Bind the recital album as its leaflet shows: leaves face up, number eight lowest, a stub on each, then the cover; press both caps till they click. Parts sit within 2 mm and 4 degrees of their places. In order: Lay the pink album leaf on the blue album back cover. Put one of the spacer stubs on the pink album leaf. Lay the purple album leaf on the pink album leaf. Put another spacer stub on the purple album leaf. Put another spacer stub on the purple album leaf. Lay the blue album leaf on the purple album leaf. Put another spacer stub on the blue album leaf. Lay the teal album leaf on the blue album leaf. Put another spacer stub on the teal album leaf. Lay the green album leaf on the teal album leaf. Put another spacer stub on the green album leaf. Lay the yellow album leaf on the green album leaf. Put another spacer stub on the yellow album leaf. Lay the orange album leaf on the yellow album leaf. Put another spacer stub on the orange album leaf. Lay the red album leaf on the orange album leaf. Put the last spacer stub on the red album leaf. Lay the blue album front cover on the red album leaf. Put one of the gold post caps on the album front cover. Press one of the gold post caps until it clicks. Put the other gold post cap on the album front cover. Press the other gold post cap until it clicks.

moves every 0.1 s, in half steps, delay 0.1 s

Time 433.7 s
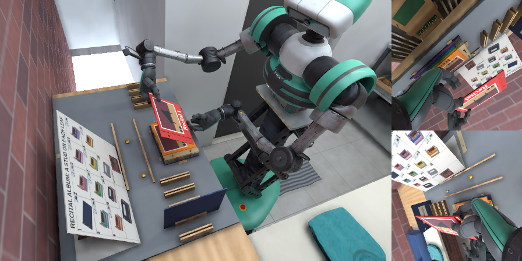C548 R478656427563517424454586481000t515539624i524552625m506553624r489543556l478542551e533653504 L515680426419451467545413518026t515474624i524433626m506432625r490459566l479461559e601671377

hold
hold
L485490490498506513500
L469482482495510524500
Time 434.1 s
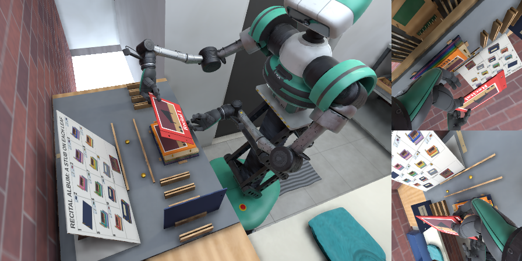C548 R478656427563517424453586481000t515539624i524552625m506553624r489543556l478542551e533653504 L514679426421448469549415518026t515474624i524433626m506432625r490459566l479461559e601670376

L461474479495508521500
L459468481498506513500
L464468485498504507500
L471474489
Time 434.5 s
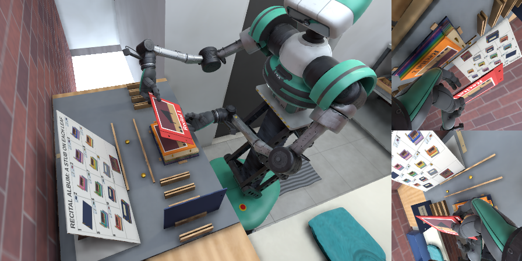C548 R478656427563517424453586481000t515539624i524552625m506553624r489543556l478542551e533653504 L507674422426439473559421517026t515474624i524433626m506432625r490459566l479461559e598668373

L483484494500500500500
R501496499 L496492498
hold
hold
